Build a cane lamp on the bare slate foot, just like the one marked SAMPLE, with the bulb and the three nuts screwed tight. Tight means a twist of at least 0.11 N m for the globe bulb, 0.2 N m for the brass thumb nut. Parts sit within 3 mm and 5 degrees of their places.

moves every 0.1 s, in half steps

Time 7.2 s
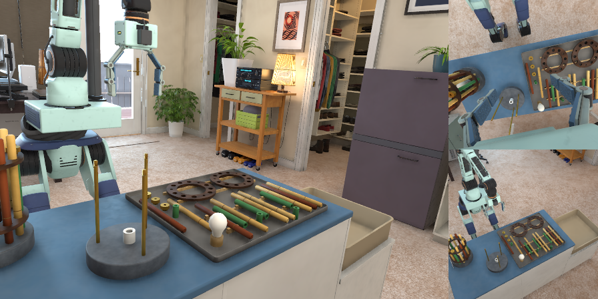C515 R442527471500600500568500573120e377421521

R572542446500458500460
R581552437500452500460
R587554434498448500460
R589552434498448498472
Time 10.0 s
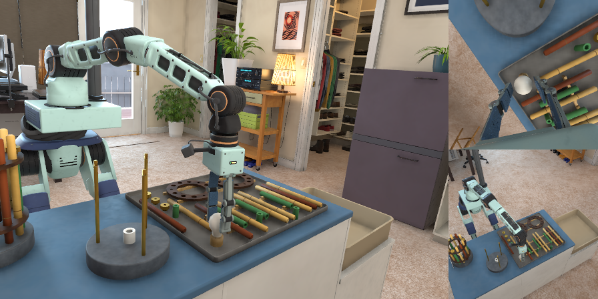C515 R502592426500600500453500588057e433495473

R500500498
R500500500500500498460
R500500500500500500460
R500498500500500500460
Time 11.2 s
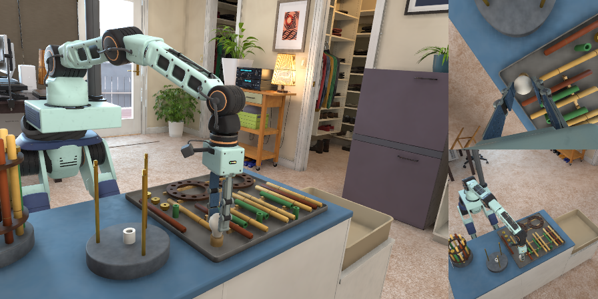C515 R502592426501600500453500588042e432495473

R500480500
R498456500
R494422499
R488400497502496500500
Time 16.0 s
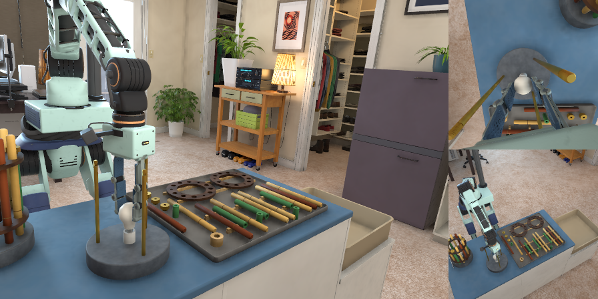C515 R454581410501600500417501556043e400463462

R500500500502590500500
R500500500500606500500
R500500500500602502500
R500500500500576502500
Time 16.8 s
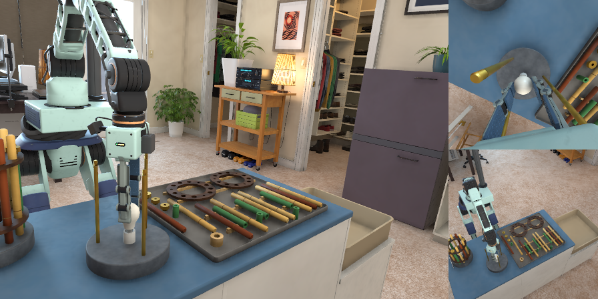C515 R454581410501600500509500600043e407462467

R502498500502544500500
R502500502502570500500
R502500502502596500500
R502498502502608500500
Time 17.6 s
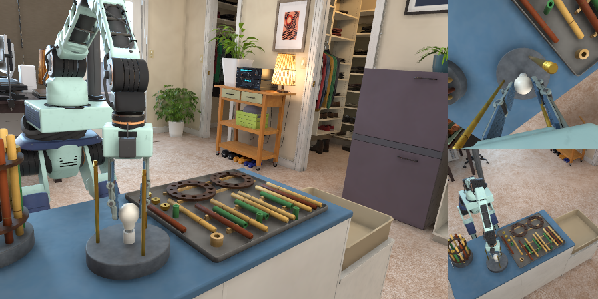C515 R453582410500600501597499523043e416463474

R502498502500550498500
R502498502500538500500
R502498502500536500500
R502498502500536498500
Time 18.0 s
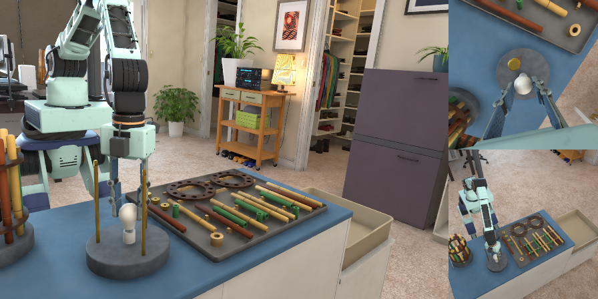C515 R453582410500600501599500484043e419463475

R504498502502544500500
R504498502502570500500
R504498502500596500500
R504498502500608500500
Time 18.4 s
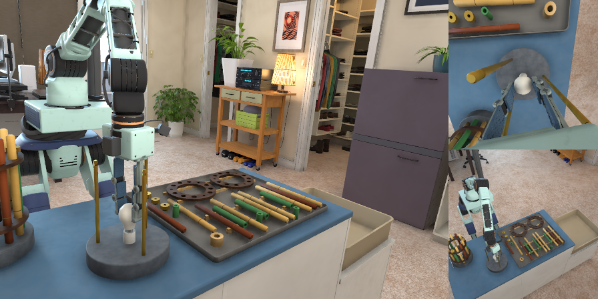C515 R453582410501600501575500434043e422465478

R504498502500608500500
R504498502502610500500
R504498502502602500500
R504498502502574500500
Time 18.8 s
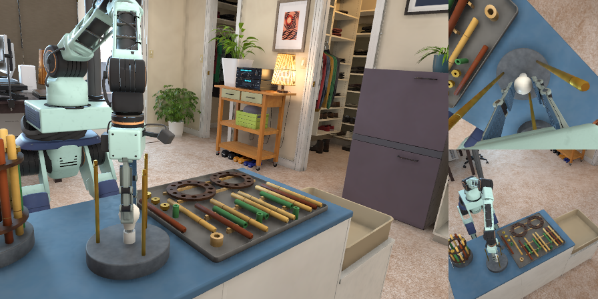C515 R453582410501600501504500400043e427467481

R504498502502550500500
R504498502502538500500e513508511
R504498502502536500500
R504498502502536500500
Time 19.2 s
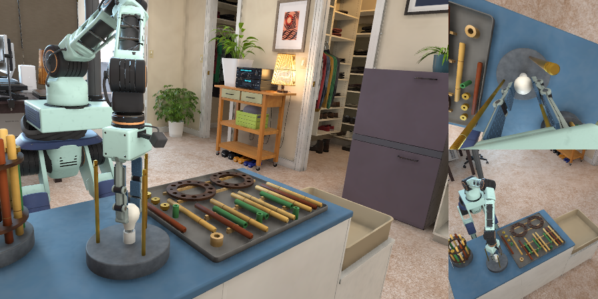C515 R453582410500600501473501404043e430469483

R504498502500532498500
R504498502500518498500
hold
hold
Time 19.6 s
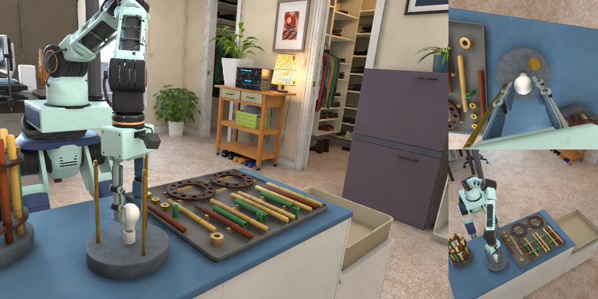C515 R453582410500600500455501410043e431470484

R500500500500500500500
hold
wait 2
R500500500500498500510
R502500502
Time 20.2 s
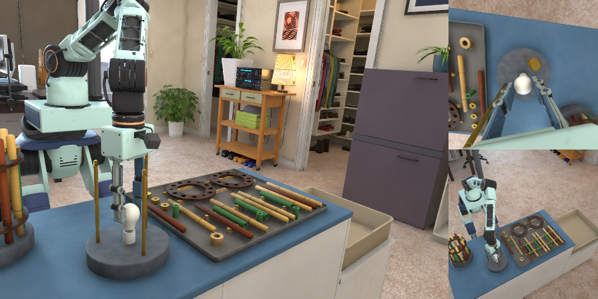C515 R453582410500600500455501410044e431470484

R502498502500500498500
hold
R500498500500494500500
R500500500500456500500
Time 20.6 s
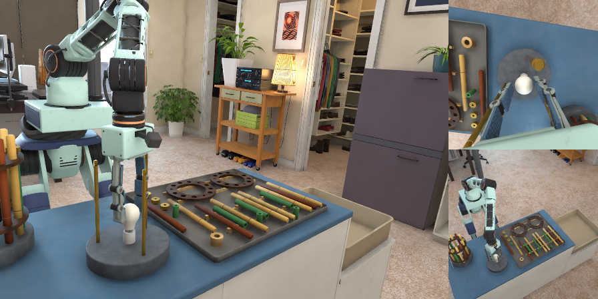C515 R454582410501600500461501408053e431469484

R500500500500414500500
R498500500498394500500
R500500500498388500500
R498500500498386500500
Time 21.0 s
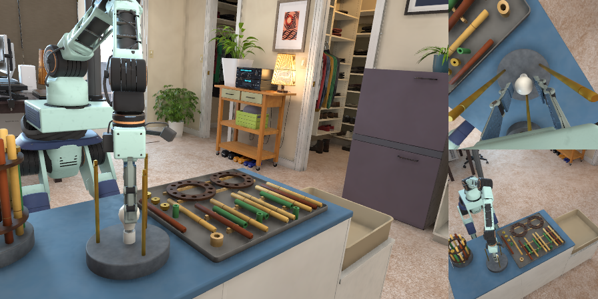C515 R454582411501600500539500408053e426466481

R498500498500388500500
R500500500500388500500
R500500500498388500500
R500500500498388500500
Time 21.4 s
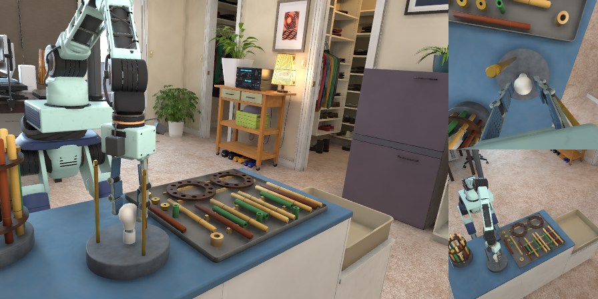C515 R454582410501600500592499460053e420463477

R500500500500388500500
R500500498500386500500
R498500500498388500500
R498500500498388500500
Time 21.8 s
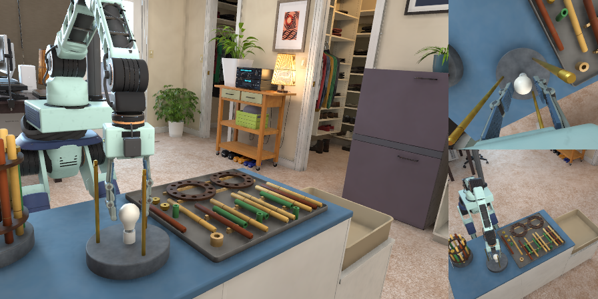C515 R453582411501600500586499552053e414462472

R500500500500388500500
R500502498500388500500
R500502500500386500500
R498500500498386500500
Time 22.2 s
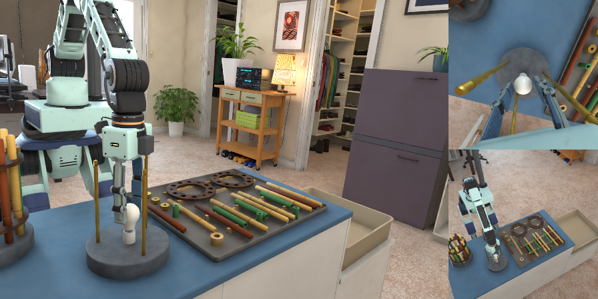C515 R454582410501600501516499599053e408462468

R498500500498388500500
R500500500500390500500
R500502500500386502500
R500502500498388500500
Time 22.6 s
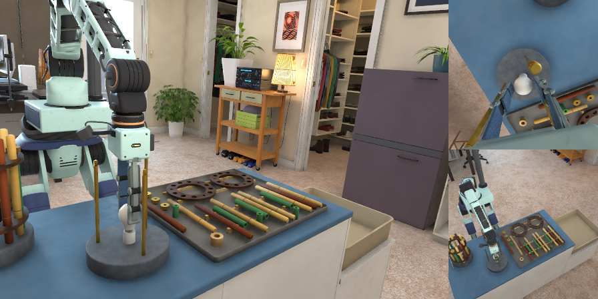C515 R453582410501600501445500583053e402463463

R500500502500394500485
R500500500500432500500
R500500500500476500500
hold
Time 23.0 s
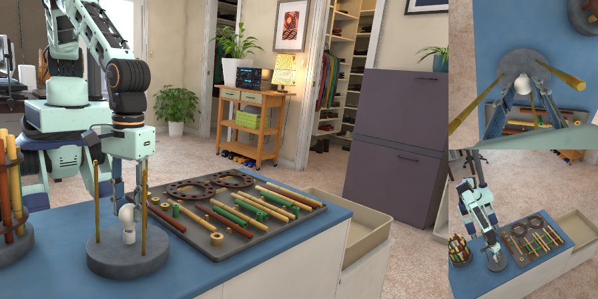C515 R454582410501600500410501544043e398464461

R498500502500506500500
R500500502500546500500
R500500502502590500494
R500500502502612500500
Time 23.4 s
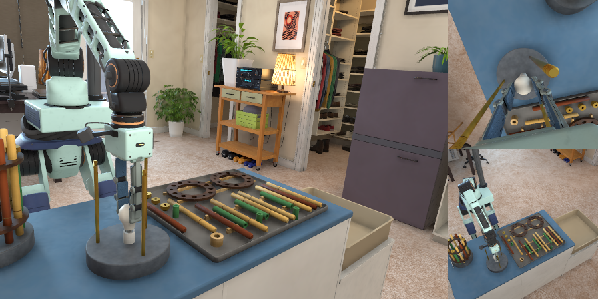C515 R454582410501600500430501572043e401463463

R500500502502618500500
R500500502500616500500
R500500502502618500500
R502500500502616500500
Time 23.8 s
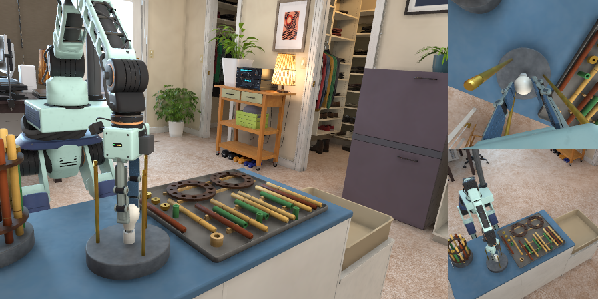C515 R453582410502600500524500597043e407462467

R502500502502616502500
R502500500502616500500
R502500500502618498500e534504523
R502500500502618498500
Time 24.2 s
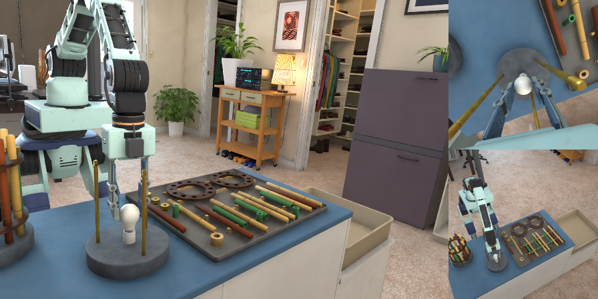C515 R453582410501600500590499543043e414462472

R502500500502612498500
R502498500502588498500
R502498500500558498500
R502498500500542498500
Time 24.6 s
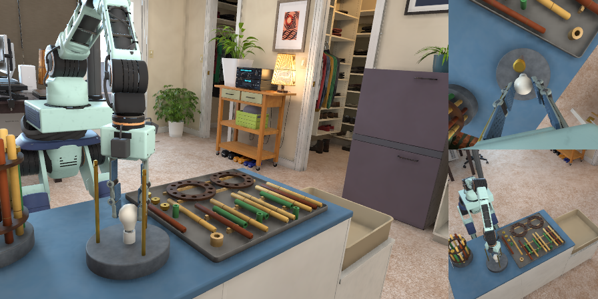C515 R453582410500600501599500485043e419464475

R502498500500538498500
R502498500500538498500
R502498500500540498500
R502498500500566498500
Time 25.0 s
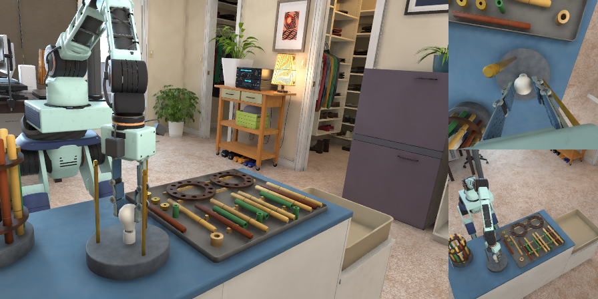C515 R453582410501600501589500454043e421464477

R502498500500598500500
R502498500500614500500
R502498502500618500500
R502498502502616500500
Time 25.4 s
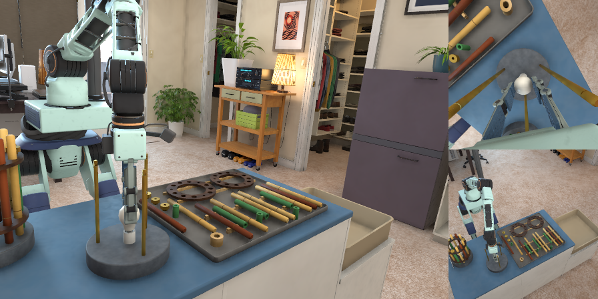C515 R453582410501600500524500403043e426466480

R502498502502618500500
R502498502502618500500
R502498502502616500500
R502498504502618500500
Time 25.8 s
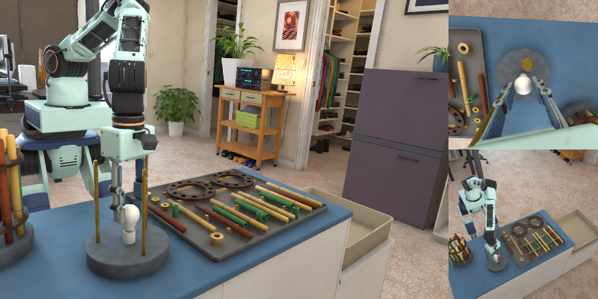C515 R453582410501600500439500421043e431470484

R502498504502612500500
R502498504502570500500
R502498504502526498500
hold
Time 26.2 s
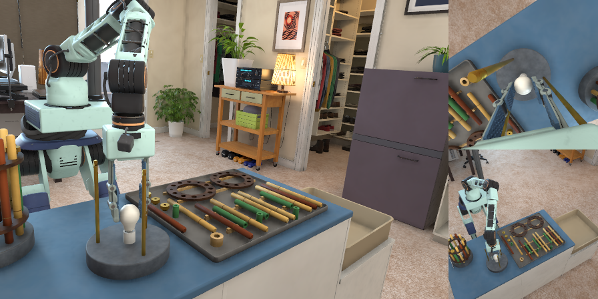C515 R453582410501600500411500454043e434472487

hold
R500500500500500500500
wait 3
R500500500500500500500
hold
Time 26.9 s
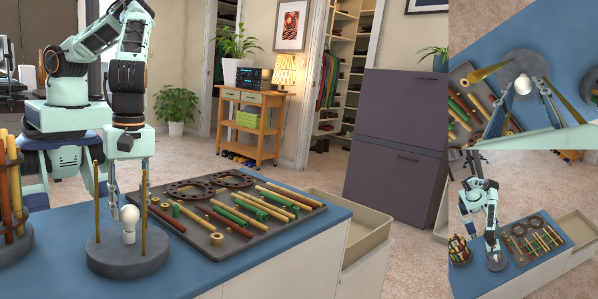C515 R453582410501600500410500455043e434472487

hold
hold
R500500500500498500510
hold
R502498502502496500500
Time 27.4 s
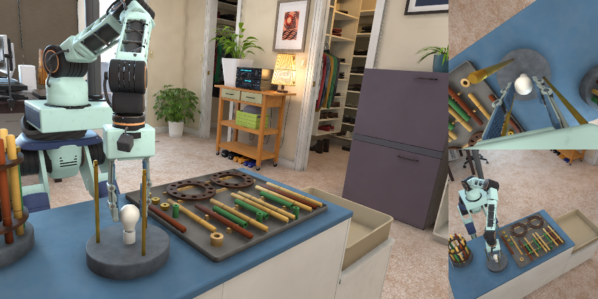C515 R453582410501600499411500455051e434472487

R498500502502496500500
R498500500500490500500
R498500500500452500500
R498500500500410500500
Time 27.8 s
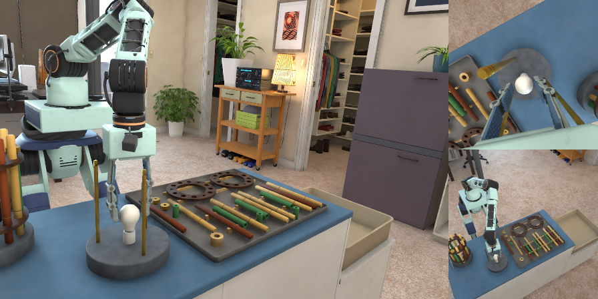C515 R453582410501600500419501441053e433472486

R498500500500392500500
R500500500498390500500
R500500500498390500500
R498500500498388500500
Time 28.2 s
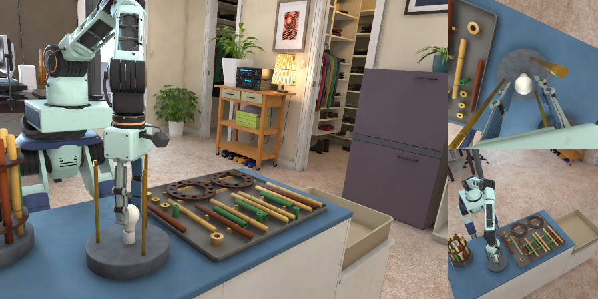C515 R453582410501600500490500401053e428468482

R498500500500390500500
R500500498500390500500
R500500498500390500500
R500500500500388500500
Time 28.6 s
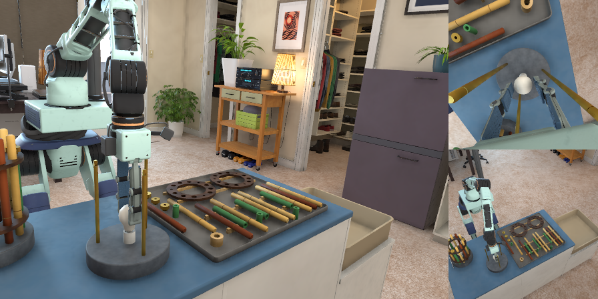C515 R453582410501600501567500426053e423465478

R500498500498388500500
R500500500498390500500
R498500500500390500500
R500500500500390500500
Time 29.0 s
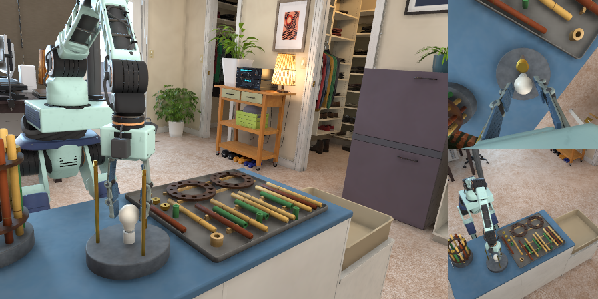C515 R453582410501600500600499502053e417463474

R500500500500390500500
R500502500500390500500
R498500498500390500500
R500500500500390500500
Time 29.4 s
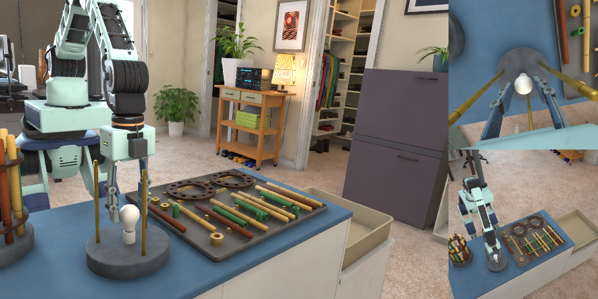C515 R453582410501600501565499576053e410462469

R500500500498390500500
R498502500498390500500
R498500500500390500500
R500502500500388500500
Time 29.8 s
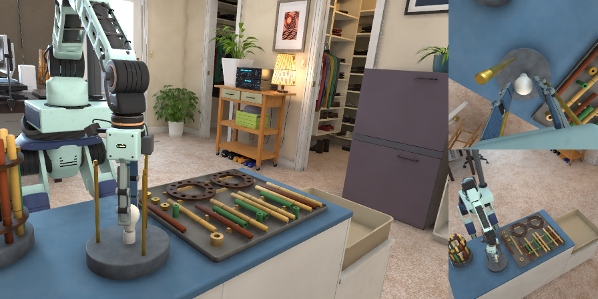C515 R453582410501600500486500599053e404463465

R500502500500390500500
R500500500500390500500
R500500500498388500500
R498500500498396500485
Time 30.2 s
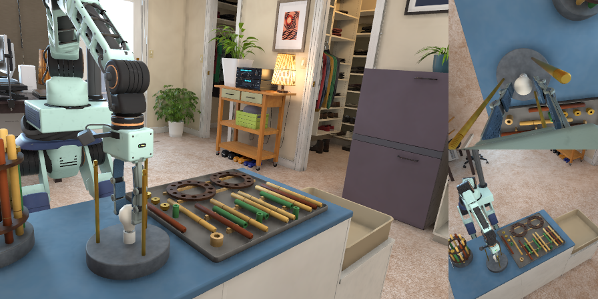C515 R453582410501600500417501555053e399464461

R500500500500438500500
R500500500500480500500
hold
R498500502500508500500
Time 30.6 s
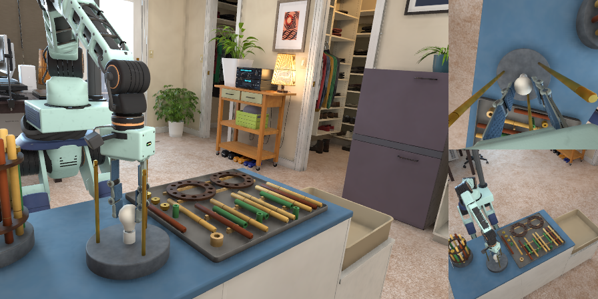C515 R454582410501600500404501529043e397465460

R498500502502548500500
R498500502502590500494
R498500502502612500500
R500500502500614500500
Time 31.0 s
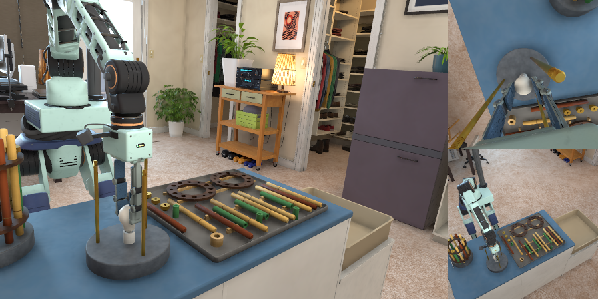C515 R453582410502600500435501576043e400464462

R500500502500614502500
R500500500502612500500
R500500500502612500500
R502500500502612500500
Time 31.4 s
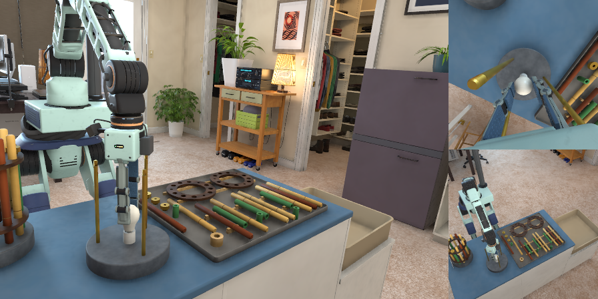C515 R453582410501600500515500599043e406462467

R502500500502610500500
R502500498502610500500e534504521
R502500498502612500500
R502500498502614500500
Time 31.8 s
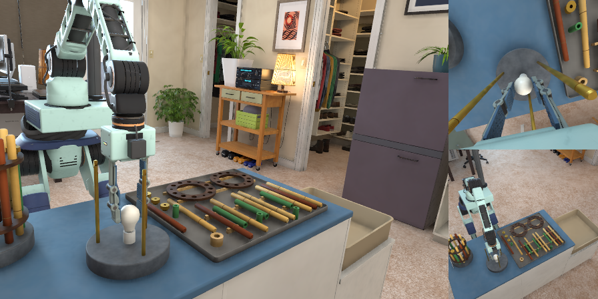C515 R453583411500600500578499563043e414463472

R502500498502612498500
R500500498500612498500
R500498498500612498500
R500498498500612498500
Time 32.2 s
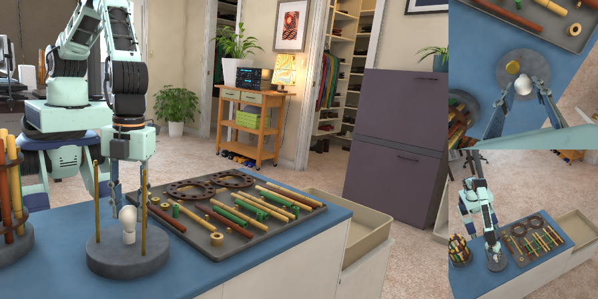C515 R453583411501600501596500472043e419464476

R500498498500612500500
R500498498500614500500
R500498498500614500500
R498498498500612500500
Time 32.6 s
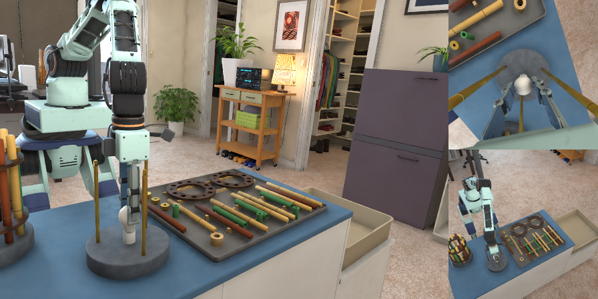C515 R454583410501600501542500409043e425466479

R498498500500612500500
R498498500502610502500
R500498500502612502500
R500498502502612502500
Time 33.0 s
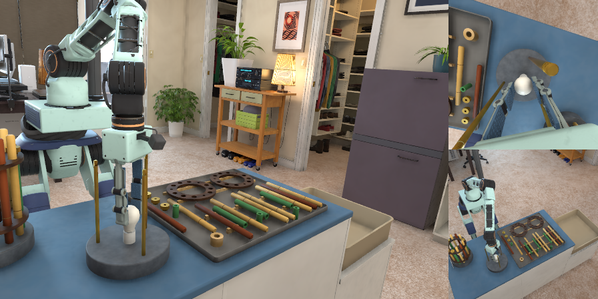C515 R453583410501600500460501409043e430469483

R500498502502612500500
R500498502502604500500
R500498504502566500500
hold
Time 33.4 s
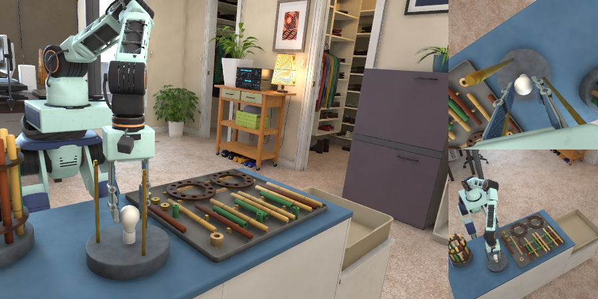C515 R453583410501600500410500457043e434472486

hold
hold
R500498502502500500510
hold
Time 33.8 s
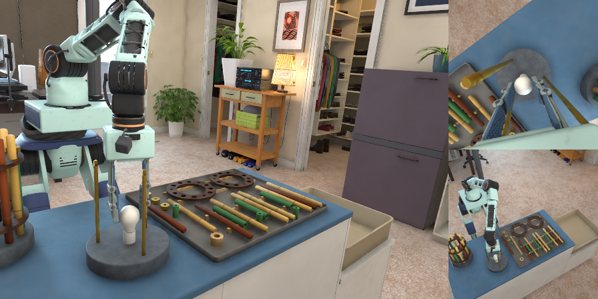C515 R453583410501600500409501458046e434473486

hold
hold
R500502500500474500500
R500500500500428500500e489492493
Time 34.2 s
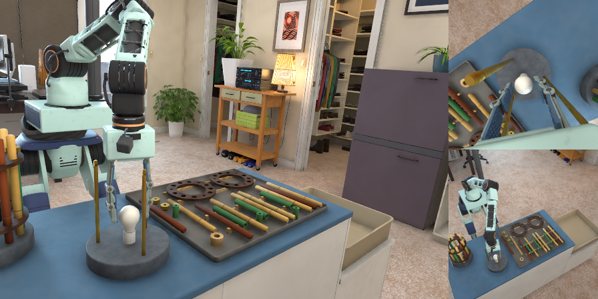C515 R453583410501600500413501452053e433472486

R500500500500398500500
R500500500498390498500
R498500498498390498500
R498500500500388500500
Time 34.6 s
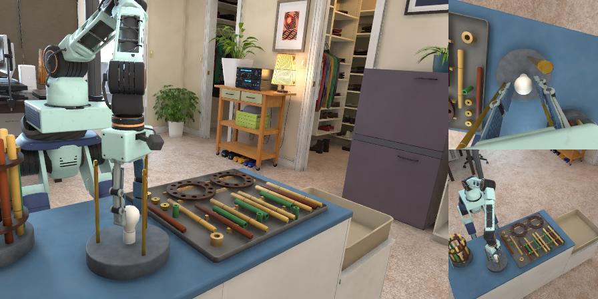C515 R453583410501600500474501403053e429469483

R500500500500388500500
R500500500498388500500
R500498500498390500500
R500500500500390500500
